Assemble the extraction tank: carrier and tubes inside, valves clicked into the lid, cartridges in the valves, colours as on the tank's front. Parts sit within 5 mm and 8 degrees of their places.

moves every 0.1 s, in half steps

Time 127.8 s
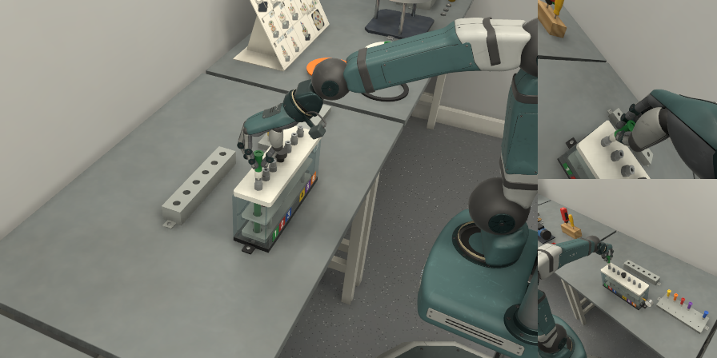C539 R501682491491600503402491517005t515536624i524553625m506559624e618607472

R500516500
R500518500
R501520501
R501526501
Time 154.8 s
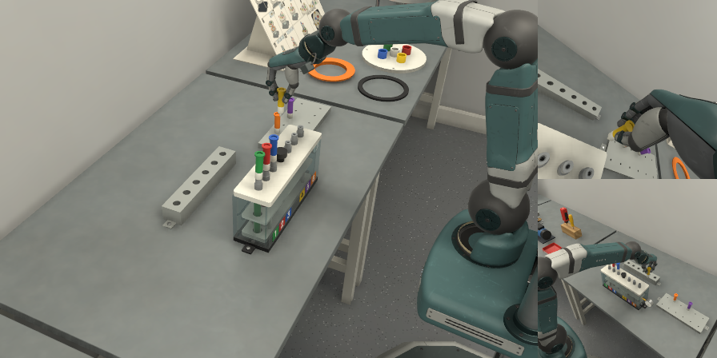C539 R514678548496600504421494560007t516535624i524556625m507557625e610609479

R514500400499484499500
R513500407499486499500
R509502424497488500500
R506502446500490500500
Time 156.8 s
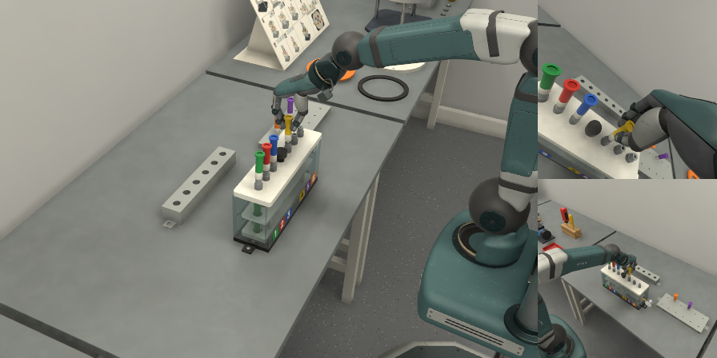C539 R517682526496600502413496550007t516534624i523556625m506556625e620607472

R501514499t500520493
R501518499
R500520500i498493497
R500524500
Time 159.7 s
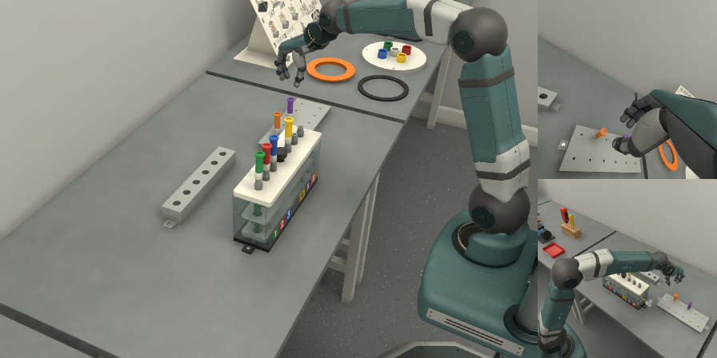C539 R520686586497600503437496577029t515524624i524568625m506569625e599614497

R508546602501512501500
R508548599503510500500
R508558587503510500500
R507572576501508501500
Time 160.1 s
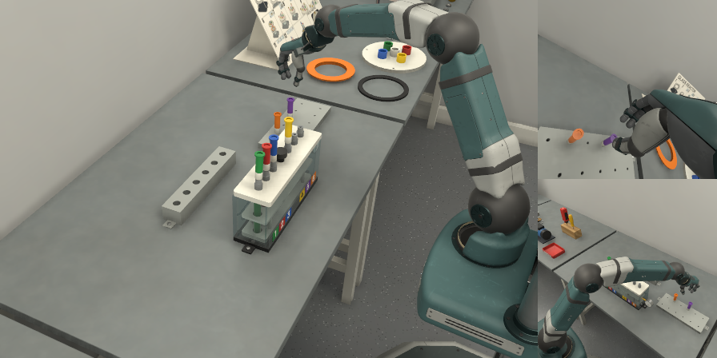C539 R521695604497600504442496581029t515524624i524568625m506569625e592623511

R505586558501506501500
R504594538501504501500
R502586518
R503570505
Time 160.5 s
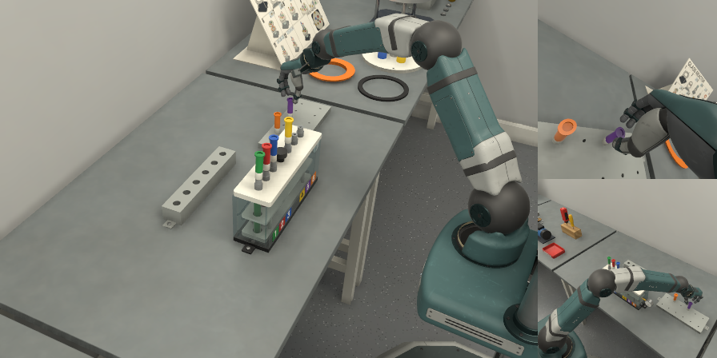C539 R522715613497600504445495583029t515525624i524568625m506569625e588631520

R501548501
R501532499
R500516500
hold
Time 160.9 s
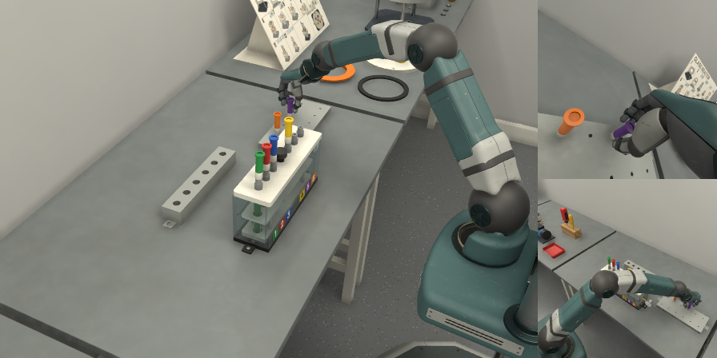C539 R522721613497600504445495583029t515525624i524568625m506569625e587633522

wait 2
Rt500506500i500496500m500495500
hold
Ri500496500m500495500
Rt500504500i500496500m500495500
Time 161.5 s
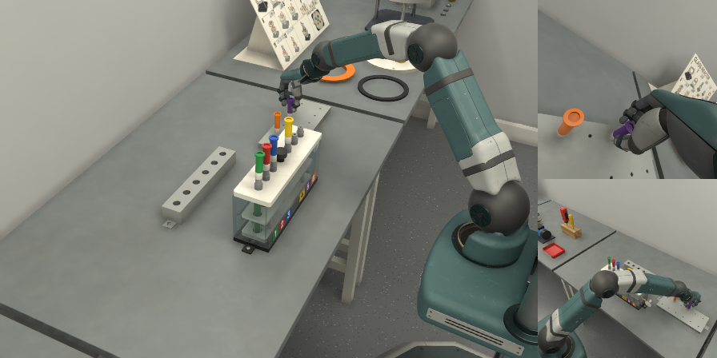C539 R522721613497600504445495583021t515529624i524565625m506565625e587633522

Rt500504500i500496500m500495500
Rt500504500i500496500m500495500
Rt500504500i500496500m500495500
Rt500500499i500496500m501500500
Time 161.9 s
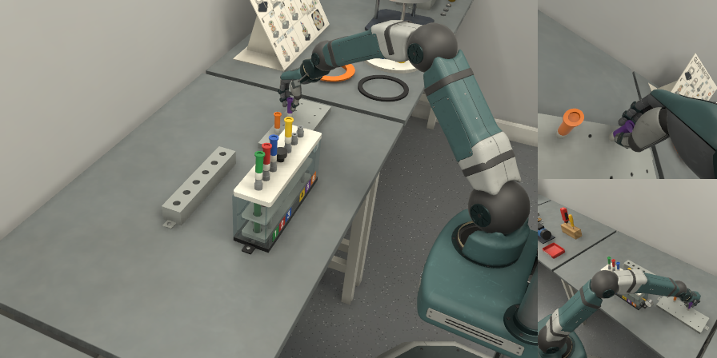C539 R522721613497600504445495583011t515533625i524560625m506559626e587633522

Rt500499500i500495500
Ri500495500
Rt500503499i500499499m500497499
Rt501511497i499498499m499494498
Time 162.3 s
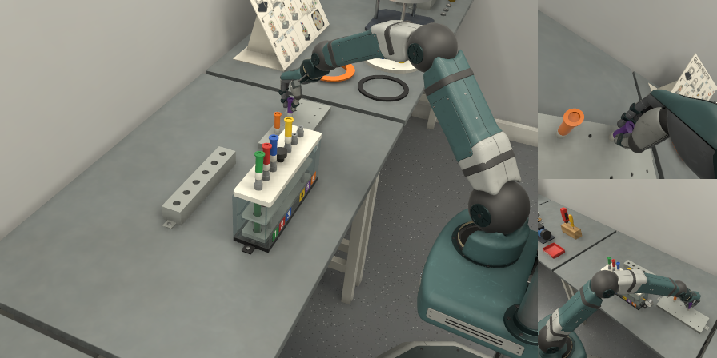C539 R522721613497600504445495583011t515532625i524556625m507559625e587633522

Rt501512497
Rt501512497i499496499m499495498
R500488500t501512496i499494498m500493497
R501468499t501512496
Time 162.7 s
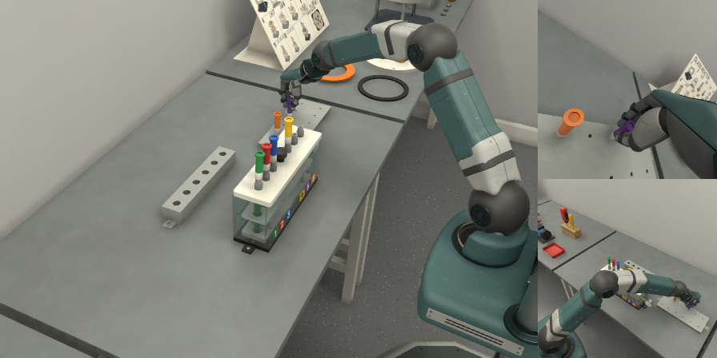C539 R522720613497600504445495583008t516535624i524557625m506558625e587633522

R501446487500498500500t501513495i499493497m500492496
R500428467500496500500t501513496
R498422442500494500500
R500430422500492500500t501515495i498494498m499491497
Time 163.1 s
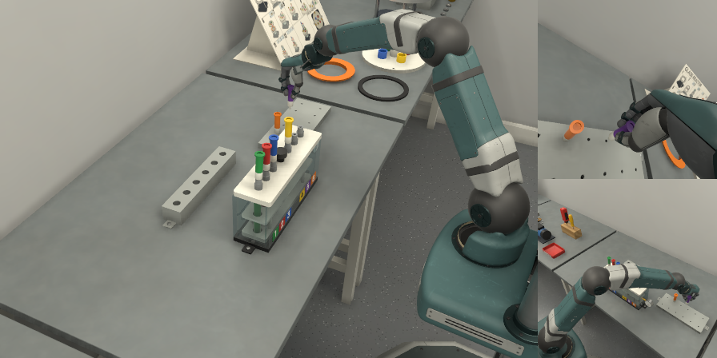C539 R522707606497600505443494582007t516535624i524556625m507558625e590625514

R499442411499490499500t501516495i498494498
R499450405499490499500t501518494i498493498m499490496
R499452402499490499500t501519493i498491497m500489495
R497452401500488500500
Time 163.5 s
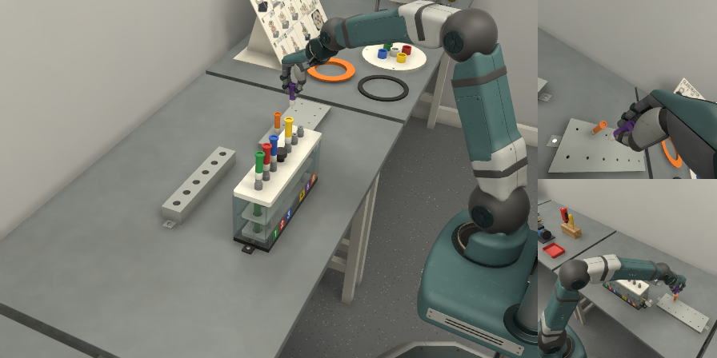C539 R522695587497600505437494577006t516536624i524556625m506558626e597616500

R496452400499488499500
R497454401497488500500
R496454402499486499500
R495452401499484499500
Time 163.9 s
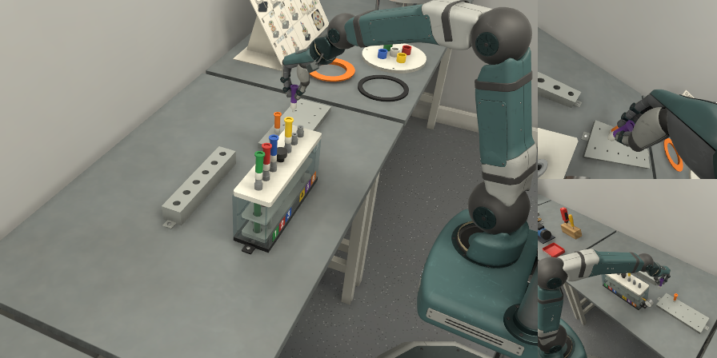C539 R522685566496600504430494571006t516535624i524556625m507558626e606610486

R496452400499484499500
R497454398497484500500
R496462400499484501500
R496476402500482500500
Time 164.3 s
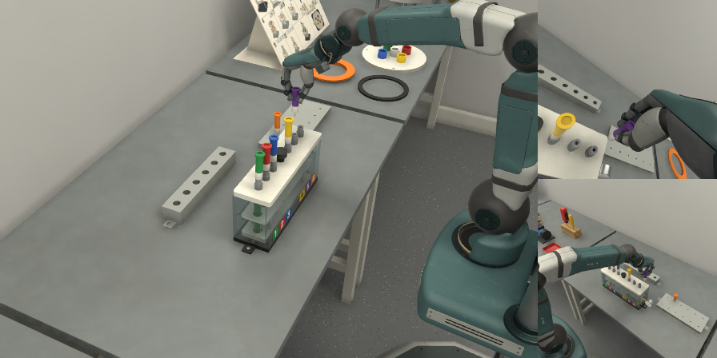C539 R521676546495600504422494562006t516535624i524556625m507558626e616608475

R496498421499486499500
R496522451499492499500
R494526476499496499500
R495514490
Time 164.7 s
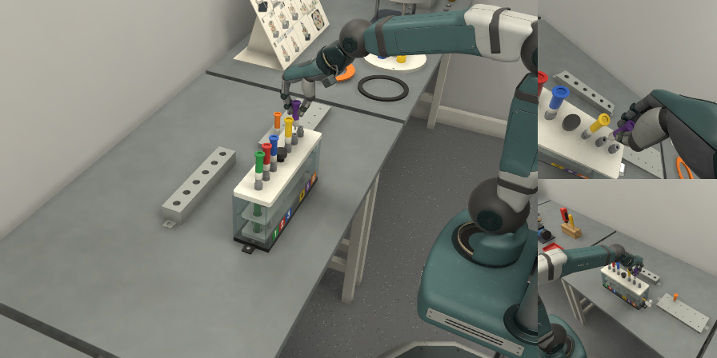C539 R521678535496600503418495556006t516535624i524556625m507558626e620608471

R498504496
hold
hold
R500504497504496501500
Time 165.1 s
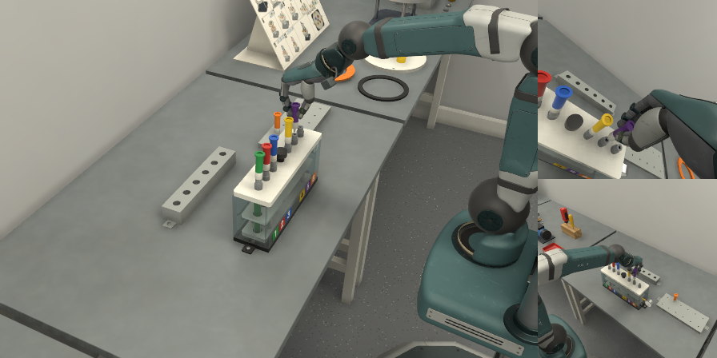C539 R521679534496600503417495556006t516535624i524556625m507558626e620607471

R501510496509492502500
R501512496507494501500
R501512499
R499512501
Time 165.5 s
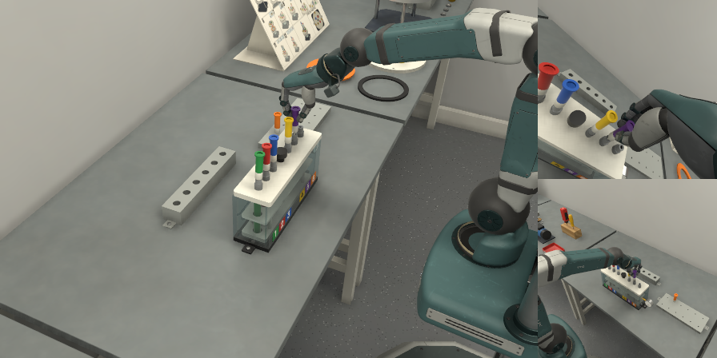C539 R521681534495600507415492553006t516535624i524556625m507558626e621607471

R500512500500500500500
R500512500
R500514500t500519493m498488494
R500514500
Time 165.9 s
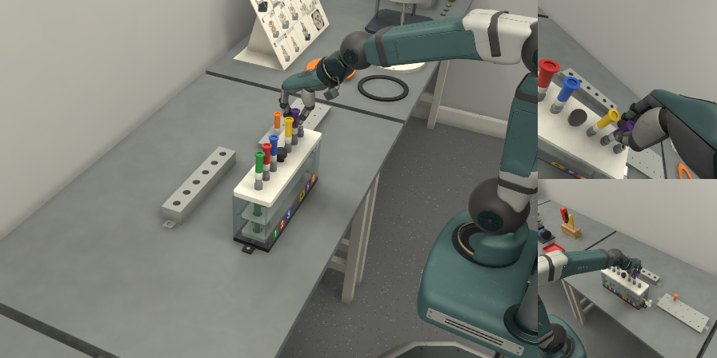C539 R521683534494600507415492552006t516536624i524556625m506558626e621607471

R500512500
R500516500
R500520500
R500522500
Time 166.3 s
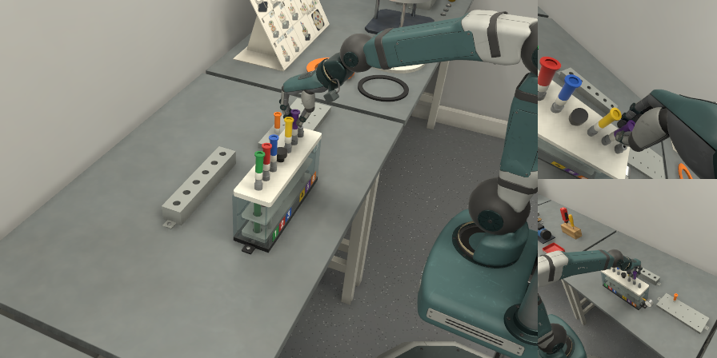C539 R521684534494600507415491552005t515536624i524555625m505558625e620607471

R500524500
R500524500
R500522500t502519493m501490496
hold
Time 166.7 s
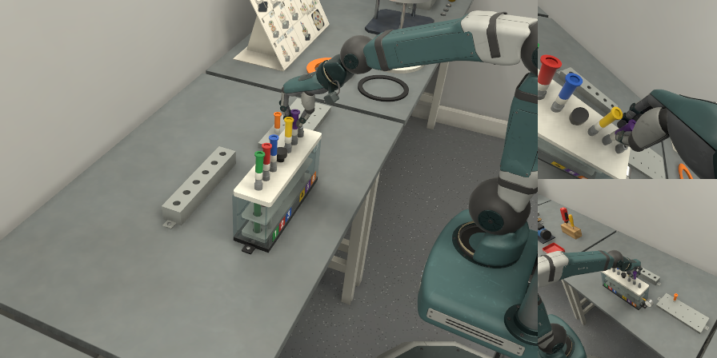C539 R521684534494600507415491552005t516536624i524555625m506558625e620607471

hold
R500506500t500510497i499496499m499494498
R500496500t499500500i499500500m499500500
R500494500t499498500i500502500m499502500
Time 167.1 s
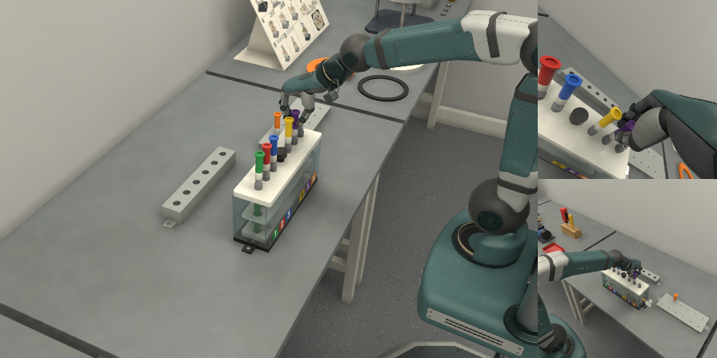C539 R521684534495600507415492552008t516534624i524556625m505559626e620608471

R500490500t500496500i500504500m500504500
R500474500t500490500i501512500m500509500
R499456501t500490500i500513500m501509500
R499436510500502500500t500494500i500509500m501506500
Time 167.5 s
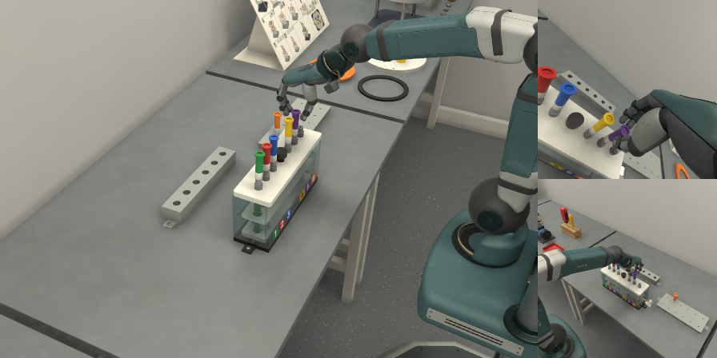C539 R521677534495600507415492553028t515525624i524568625m506568626e621608471

R496422526500504500500
R492436554500510500500
R488464583497516500500
R484492601497518500500
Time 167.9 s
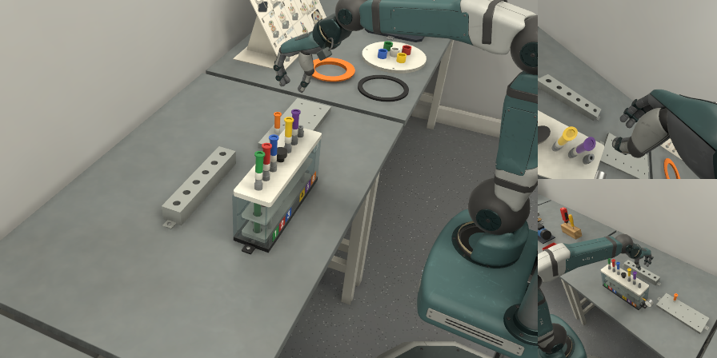C539 R519666547495600506420493560029t515525624i524569625m506569626e617608474

R486510606500518500500
R487524604500516500500
R489534603500516500500
R487546598500514500500
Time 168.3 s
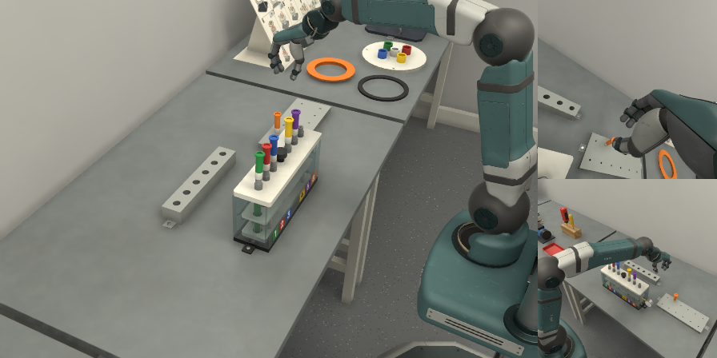C539 R516671568496600505428494569029t515525624i524569625m506569626e605610485

R490556593500512500500
R490570583500510500500
R491580573499510501500
R493588558499508501500
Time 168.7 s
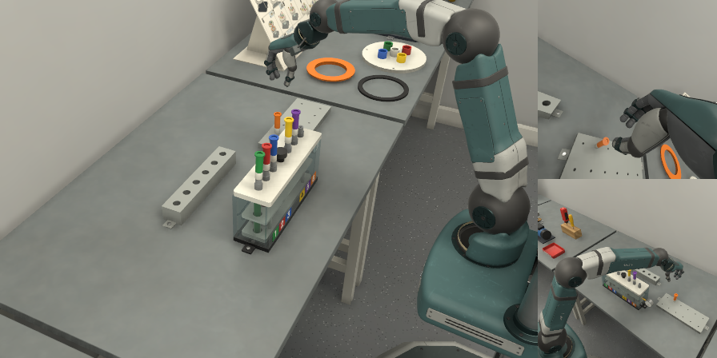C539 R513686585497600504433495574029t515525624i524569625m506569626e596616498

R494594548501506501500
R498600536
R500602527500502500500
R500594518500502500500
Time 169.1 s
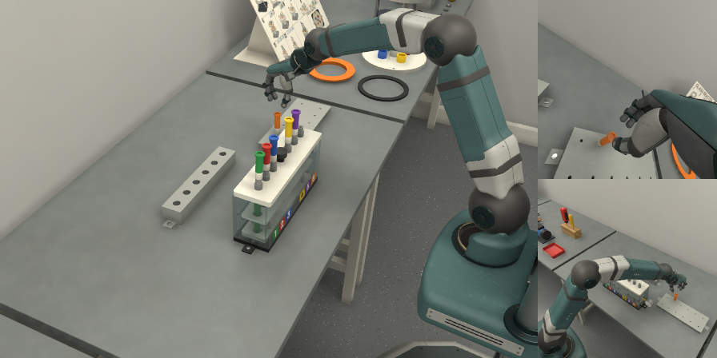C539 R512707592497600504435495576029t515525624i524569625m506569626e590622507

R499584510
R499568504
R500554503
R501532501
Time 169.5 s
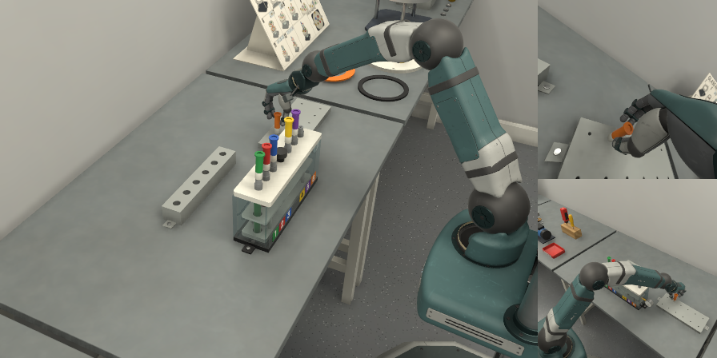C539 R512720593497600504435495576029t515525624i524569625m506569626e586626512

hold
hold
hold
Rt500505500i500496500m500494500
hold
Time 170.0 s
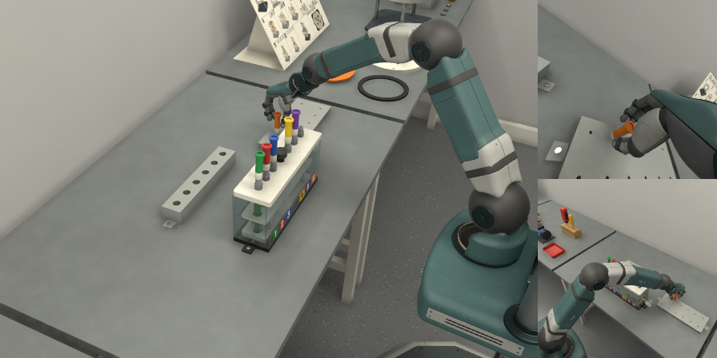C539 R512721593497600504435495576028t515525624i524568625m506568626e585627512

Rt500505500i500495500m500494500
Rt500504500i500495500m500494499
Rt500503500i500495500m500494500
Rt500503500i500495500m500495500
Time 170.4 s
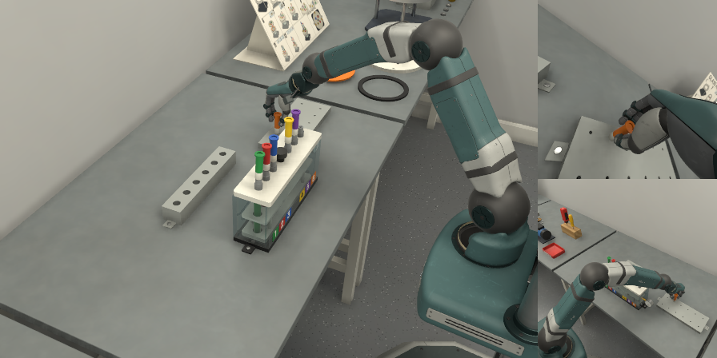C539 R512721593497600504435495576015t516531624i524562625m506560625e585627512

Rt499504500i500495500m500495500
Rt499499500i500495500m500499500
Ri500495500
Ri500495500
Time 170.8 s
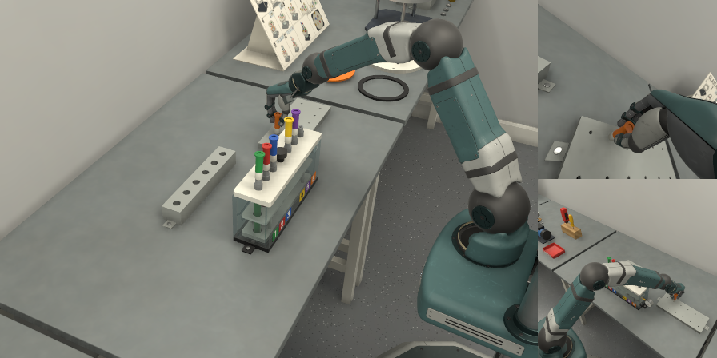C539 R512721593497600504435495576011t515531625i524556626m506558626e585627512

Ri500494500
Rt501507499i499498499m500497499
Rt502514496i498497497m500494497
Rt501512497i499498498m500495498
